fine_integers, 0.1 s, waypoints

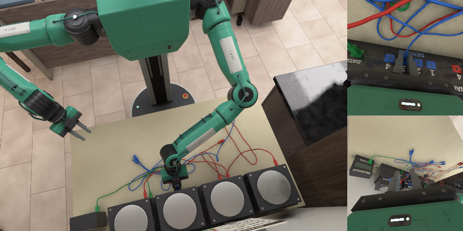R 425 -352 259, 35 36 -87, -72 69 0, 26. L 694 -35 50, 52 -1 -86, 1 100 -1, 12. Base. Camera 800 -32 1098, -40 5 -91, 23 97 -4
42485,-35173,25865,-10337,24352,2810,2638,69412,-3495,5011,61,25967,-133,1168,0,0,0

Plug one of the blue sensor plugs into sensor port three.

42416,-35181,25883,-10340,24347,2803,2638,69299,-3593,5021,138,26020,-79,2168,10,-36,2
